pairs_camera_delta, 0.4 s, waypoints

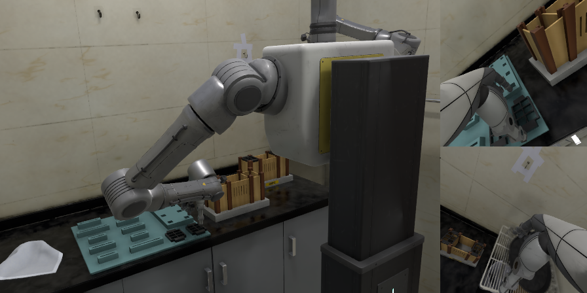R 376 -327 1638, 5 97 25, -39 -21 90, 104, tips 9 -10 133, 25 112 135, 7 113 135, -11 113 131. L -92 263 1338, 6 97 25, 51 18 -84, 61, tips 10 2 134, 16 -104 135, 7 -47 80, -11 -44 71. Base. Camera 647, -5 -97 -25

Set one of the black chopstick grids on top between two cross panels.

R: position x=+0 y=+0 z=+0 | L: position x=+2 y=+37 z=+10 rotation rx=+0.3 ry=-0.1 rz=+0.3 grip=+1 thumb thumb_x=+0 thumb_y=+0 thumb_z=+0 index index_x=+0 index_y=+2 index_z=+0 middle middle_x=+0 middle_y=+0 middle_z=+0 ring ring_x=+0 ring_y=+0 ring_z=+0 | base forward=+0 left=+0 turn_left=+0.0
